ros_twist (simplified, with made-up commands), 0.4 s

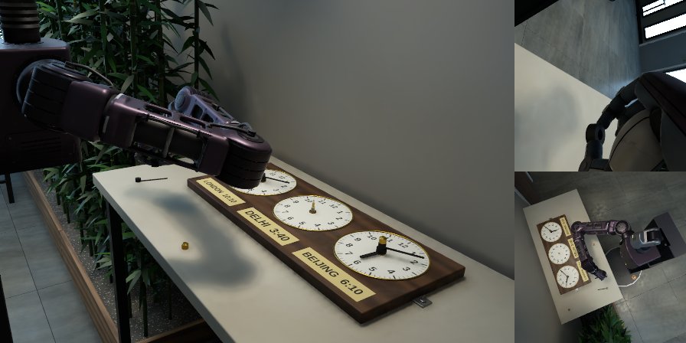R 307 49 75, 20 34 -92, -83 55 3, 7, tips 15 25 90, 15 51 92, 5 38 54, -8 34 49, -18 34 44. Base. Camera -82 -966 474, 52 77 -36, 84 -55 3

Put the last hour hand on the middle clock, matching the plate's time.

twist: {linear: {x: 0.085, y: -0.109, z: 0.046}, angular: {x: -0.11, y: 0.19, z: -0.66}}
gripper: {position: 0.000}
thumb: {thumb_x: 0.000, thumb_y: 0.000, thumb_z: 0.000}
index: {index_x: 0.000, index_y: 0.000, index_z: 0.000}
middle: {middle_x: 0.000, middle_y: 0.000, middle_z: 0.000}
ring: {ring_x: -0.002, ring_y: 0.002, ring_z: -0.002}
little: {little_x: -0.001, little_y: 0.002, little_z: -0.003}
cmd_vel: {linear: {x: 0.000, y: 0.000}, angular: {z: 0.000}}
